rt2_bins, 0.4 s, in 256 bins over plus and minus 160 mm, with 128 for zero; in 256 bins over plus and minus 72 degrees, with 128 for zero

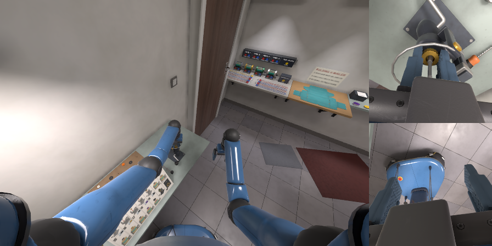R 507 -224 233, 0 0 -100, 0 -100 0, 94. L 640 75 155, 0 0 -100, 4 100 0, 24. Base. Camera 110 2 962, 69 2 -72, 2 -100 0

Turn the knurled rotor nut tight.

0 128 128 128 128 128 128 0 128 128 128 128 128 128 148 128 128 128
